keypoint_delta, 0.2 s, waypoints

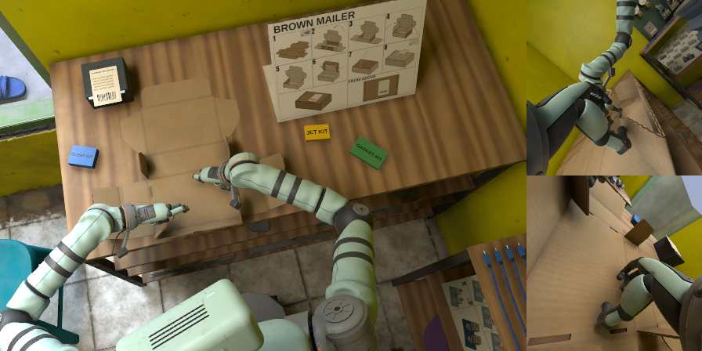R -120 1295 400, 2 100 0, -95 2 32, 30, tips 13 10 91, 13 68 91, 6 37 62. L -202 1225 296, 48 86 17, -82 51 -26, 31, tips 13 -9 91, 13 -70 92, 5 -37 62. Base. Camera 1296, 1 95 31, 100 -2 0

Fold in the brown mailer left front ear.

R500513500507500498499502500t500500500i499506505m500500500 L512506494497502487508498478t500501500i500500500m500500500 B500500500
